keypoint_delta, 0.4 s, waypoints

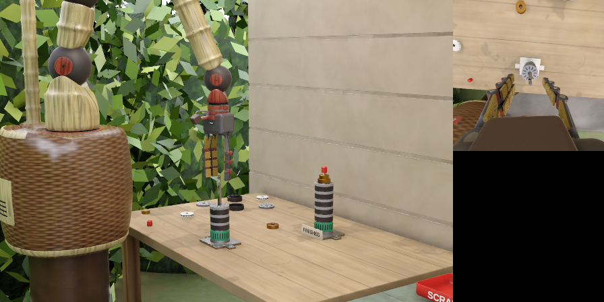R -26 363 1943, 0 100 1, 62 1 -78, 67. Base. Camera 581, 0 15 99, 100 1 0

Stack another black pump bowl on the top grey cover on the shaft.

R511491570498499499498500499 B500500500
